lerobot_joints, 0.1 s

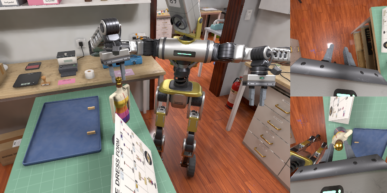R joints 101 52 -66 94 -80 111 4, 450 -257 375, 13 12 -98, 67 -74 0, 34. L joints 126 88 -105 137 81 -88 -122, 369 332 284, 49 8 -87, 17 -99 0, 31. Torso joints 467. Base. Camera 1099 15 751, -81 -19 -56, -23 97 0
{"right_j1.pos": 100.7, "right_j2.pos": 52.1, "right_j3.pos": -65.7, "right_j4.pos": 94.4, "right_j5.pos": -80.1, "right_j6.pos": 111.4, "right_j7.pos": 4.2, "right_grip.pos": 31, "left_j1.pos": 125.7, "left_j2.pos": 88.0, "left_j3.pos": -104.7, "left_j4.pos": 137.2, "left_j5.pos": 81.1, "left_j6.pos": -87.9, "left_j7.pos": -122.0, "left_grip.pos": 28, "t1.pos": 466.8, "forward.pos": 0.0, "left.pos": 0.0, "turn_left.pos": 0.0}

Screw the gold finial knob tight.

{"right_j1.pos": 106.1, "right_j2.pos": 48.5, "right_j3.pos": -73.7, "right_j4.pos": 89.9, "right_j5.pos": -78.3, "right_j6.pos": 114.8, "right_j7.pos": 3.6, "right_grip.pos": 31, "left_j1.pos": 125.8, "left_j2.pos": 88.0, "left_j3.pos": -104.6, "left_j4.pos": 137.2, "left_j5.pos": 81.2, "left_j6.pos": -88.0, "left_j7.pos": -121.9, "left_grip.pos": 28, "t1.pos": 466.7, "forward.pos": 0.0, "left.pos": 0.0, "turn_left.pos": 0.0}
